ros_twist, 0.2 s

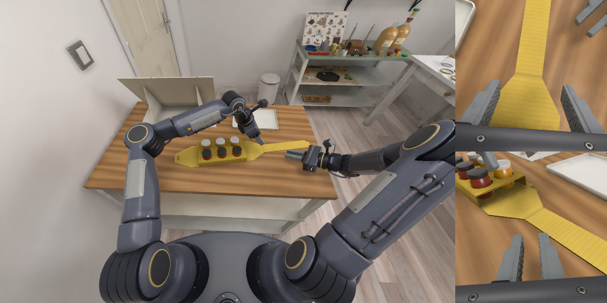R 486 -273 49, 50 80 -34, 85 -53 0, 16. L 545 -139 101, 10 -53 -85, -98 -19 1, 68. Base. Head 0 52. Camera 49 -2 629, 61 0 -79, 0 -100 0

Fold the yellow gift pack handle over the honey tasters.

right_twist: {linear: {x: -0.003, y: -0.002, z: 0.003}, angular: {x: 0.00, y: 0.00, z: 0.00}}
right_gripper: {position: 0.016}
left_twist: {linear: {x: 0.034, y: -0.158, z: -0.132}, angular: {x: 0.02, y: -0.01, z: -0.16}}
left_gripper: {position: 0.068}
cmd_vel: {linear: {x: 0.000, y: 0.000}, angular: {z: 0.00}}
head: {pan: 0.00, tilt: 0.00}
